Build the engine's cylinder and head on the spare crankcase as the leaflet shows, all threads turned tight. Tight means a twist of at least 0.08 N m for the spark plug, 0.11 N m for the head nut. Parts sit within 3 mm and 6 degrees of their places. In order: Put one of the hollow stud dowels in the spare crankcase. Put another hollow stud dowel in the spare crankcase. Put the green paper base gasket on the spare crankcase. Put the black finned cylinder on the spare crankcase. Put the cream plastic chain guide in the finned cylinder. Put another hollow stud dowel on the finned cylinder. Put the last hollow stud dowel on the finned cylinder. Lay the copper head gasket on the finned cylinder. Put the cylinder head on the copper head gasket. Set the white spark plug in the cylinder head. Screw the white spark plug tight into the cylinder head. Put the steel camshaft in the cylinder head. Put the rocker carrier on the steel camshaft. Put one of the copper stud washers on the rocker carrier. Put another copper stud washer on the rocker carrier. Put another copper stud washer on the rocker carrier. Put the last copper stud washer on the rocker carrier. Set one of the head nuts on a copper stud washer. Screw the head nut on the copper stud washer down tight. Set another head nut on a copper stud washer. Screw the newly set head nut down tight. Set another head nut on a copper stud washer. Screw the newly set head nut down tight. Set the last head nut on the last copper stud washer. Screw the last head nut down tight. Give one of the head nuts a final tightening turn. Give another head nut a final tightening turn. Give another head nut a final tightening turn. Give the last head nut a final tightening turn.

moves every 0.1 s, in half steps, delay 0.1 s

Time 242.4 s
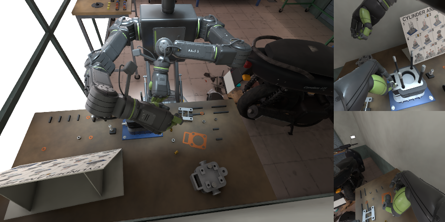C556 R505604322551567554575496434012t518528606i517566608m506544574r490540566l478539560e435603375 L483633353466594491475500597000t515463624i516448626m506455562r490457556l478458551e570595388

hold
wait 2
L502498503
L501502504501498502500
L500508503
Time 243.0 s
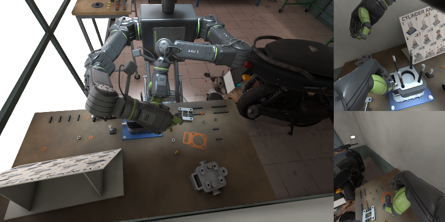C556 R505604322551567554575496434012t518528606i517566608m506544574r490540566l478539560e435603375 L483634353466594492476500597000t515463624i516448626m506455562r490457556l478458551e570595388

L500510503
L501508502
L501498502t501486495i502513495
hold
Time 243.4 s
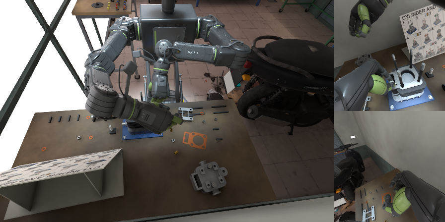C556 R505604322551567554575496434012t518528606i517566608m506544574r490540566l478539560e435603375 L483635353465593492475499597000t516463625i517448625m506455562r490457556l478458551e570596388

L501498502
hold
hold
hold
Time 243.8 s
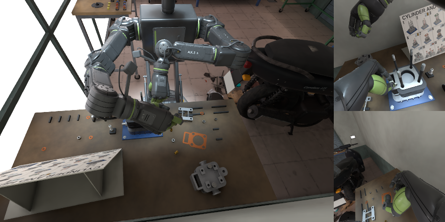C556 R505604322551567554575496434012t518528606i517566608m506544574r490540566l478539560e435603375 L483635353465593492475499597000t515462624i516447626m506455562r490457556l478458551e570596388

L502496503
L502494503
hold
hold
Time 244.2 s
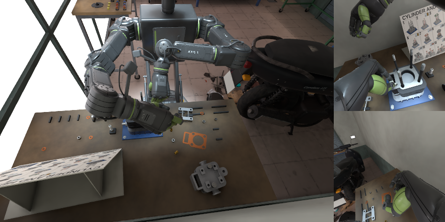C556 R505604322551567554575496434012t518528606i517566608m506544574r490540566l478539560e435603375 L483634353465593492475499597000t515462624i516447626m506455562r490457556l478458551e570596388

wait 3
L500500503
L500504503497500500500
L500508503
L501510504
L501498502
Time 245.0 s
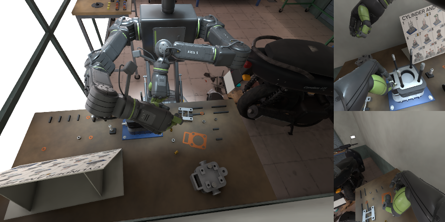C556 R505604322551567554575496434012t518528606i517566608m506544574r490540566l478539560e435603375 L483635353465593491475500597000t515462624i516447626m506455562r490457556l478458551e570596388

L501496502
hold
hold
hold
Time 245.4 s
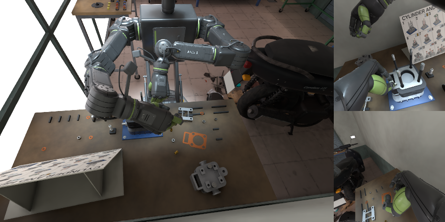C556 R505604321551567554575496434012t518528606i517566608m506544574r490540566l478539560e435603375 L483635353466593491475500597000t515462624i516447626m506455562r490457556l478458551e569596388

hold
L501494502
L501492502
hold
L502496503
